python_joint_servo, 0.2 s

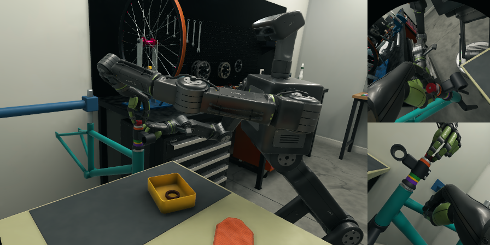R joints 13 31 -28 117 -164 29 -160, 526 -93 18, 63 36 -69, 61 33 72, 0, tips 14 41 124, 21 51 126, 4 50 125, -12 51 122, -28 53 109. L joints 95 -1 -76 32 119 -107 -95, 527 -4 147, 1 0 -100, 72 69 0, 20, tips 17 -30 124, 24 -65 125, 6 -64 126, -11 -43 56, -22 -42 51. Torso joints 349. Base. Camera 414 896 414, -6 -96 -28, -100 4 6
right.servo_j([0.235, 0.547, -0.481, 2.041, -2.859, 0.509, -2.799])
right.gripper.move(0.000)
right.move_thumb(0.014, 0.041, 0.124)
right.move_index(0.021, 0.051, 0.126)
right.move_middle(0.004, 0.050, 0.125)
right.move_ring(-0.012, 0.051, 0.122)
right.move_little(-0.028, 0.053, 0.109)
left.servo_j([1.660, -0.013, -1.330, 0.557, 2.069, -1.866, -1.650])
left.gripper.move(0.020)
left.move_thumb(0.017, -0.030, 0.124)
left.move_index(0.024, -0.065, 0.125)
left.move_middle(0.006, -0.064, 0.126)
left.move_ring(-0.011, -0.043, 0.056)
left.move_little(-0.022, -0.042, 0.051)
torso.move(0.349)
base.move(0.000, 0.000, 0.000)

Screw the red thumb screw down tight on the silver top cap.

right.move_thumb(0.015, 0.044, 0.123)
right.move_index(0.021, 0.048, 0.125)
right.move_middle(0.004, 0.049, 0.125)
right.move_little(-0.028, 0.054, 0.109)
left.servo_j([1.664, -0.019, -1.333, 0.545, 2.067, -1.869, -1.648])
left.gripper.move(0.025)
left.move_thumb(0.017, -0.027, 0.124)
left.move_index(0.023, -0.069, 0.125)
left.move_middle(0.006, -0.068, 0.126)
left.move_little(-0.021, -0.041, 0.051)
